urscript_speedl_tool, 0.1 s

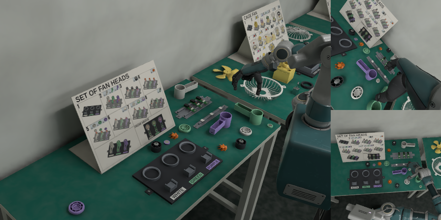R 397 838 1385, 0 100 0, -93 0 38, 79, tips 15 -1 124, 23 91 125, 6 95 125, -10 40 67, -21 39 60. Base. Camera 1035, 4 57 82, 100 -7 0

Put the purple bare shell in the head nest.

speedl(in_tool([0.059, 0.067, 0.092, 0.00, 0.00, 0.23]), a=5)
rq_move(103)
set_thumb([0.000, 0.035, 0.001])
set_index([-0.004, -0.046, -0.002])
set_middle([0.000, -0.041, 0.000])
set_ring([0.000, 0.000, 0.000])
set_little([0.000, 0.000, 0.000])
set_base([0.000, 0.000, 0.00])
